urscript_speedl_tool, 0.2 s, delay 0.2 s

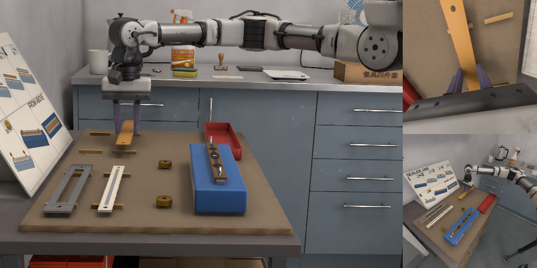R -167 297 1286, 1 100 0, -100 1 -5, 31. Base. Camera 349, 1 23 97, 100 -4 0

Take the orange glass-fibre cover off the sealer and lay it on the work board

speedl(in_tool([-0.002, 0.002, 0.031, 0.00, 0.00, 0.00]), a=5)
rq_move(194)
set_base([0.000, 0.000, 0.00])
